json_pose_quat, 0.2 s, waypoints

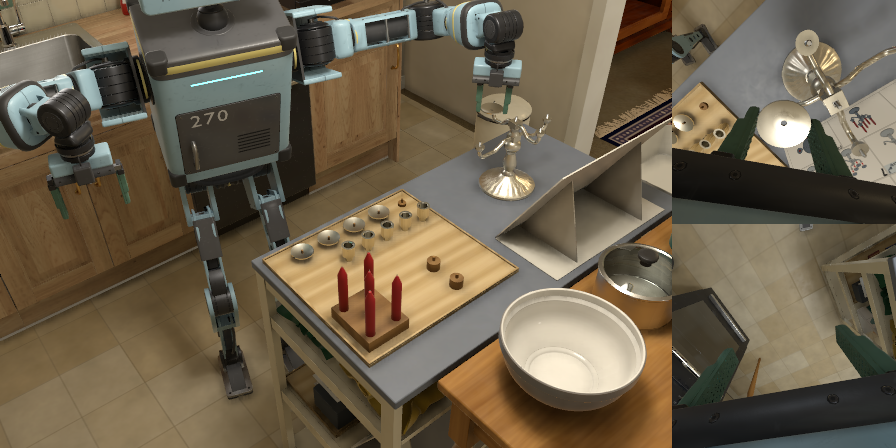R 378 -346 290, 0 0 -100, 0 100 0, 110. L 318 618 247, 0 -1 -100, 57 82 -1, 55. Base. Camera 1551 -259 1077, -73 26 -63, 37 93 -4
{"right": {"position": [0.378, -0.346, 0.290], "rotation": [0.000, 0.000, 1.000, 0.001], "gripper": 0.110}, "left": {"position": [0.318, 0.618, 0.247], "rotation": [0.002, 0.300, 0.954, -0.006], "gripper": 0.055}, "base": [0.000, 0.000, 0.000]}

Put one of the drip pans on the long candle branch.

{"right": {"position": [0.379, -0.346, 0.290]}, "left": {"position": [0.320, 0.669, 0.264], "rotation": [0.000, 0.300, 0.954, -0.001], "gripper": 0.045}}
